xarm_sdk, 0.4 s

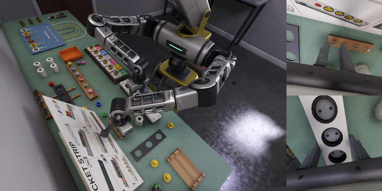R 319 -63 44, 4 -3 -100, 98 -21 5, 59. L 537 37 51, 0 0 -100, -19 -98 0, 22. Base. Camera 720 251 696, -51 -34 -79, -64 76 9
right.set_servo_cartesian([318.8, -62.7, 43.8, 177.2, 0.9, 77.5])
right.set_gripper_position(459)
left.set_servo_cartesian([537.1, 36.7, 50.8, 180.0, -0.2, -10.7])
left.set_gripper_position(169)
base.move(0.0, 0.0, 0.0)

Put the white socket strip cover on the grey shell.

right.set_servo_cartesian([319.2, -62.5, 40.3, 177.5, 1.4, 77.1])
right.set_gripper_position(381)
left.set_servo_cartesian([537.2, 36.7, 50.7, 180.0, -0.2, -10.7])
base.move(0.1, 0.0, 0.0)
